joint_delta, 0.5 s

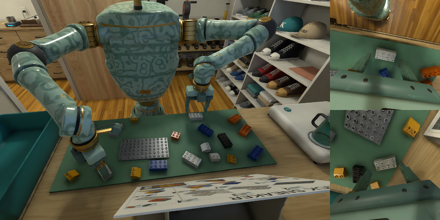R joints 103 23 -110 71 -106 87 -107, 591 -162 896, 0 1 -100, 80 59 1, 78. L joints 118 57 -125 135 107 -82 97, 356 235 902, 0 0 -100, 4 100 0, 78. Torso joints 292. Base. Camera 880 21 1366, -75 9 -65, 12 99 0

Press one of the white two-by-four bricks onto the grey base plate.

R480490500492495483512500
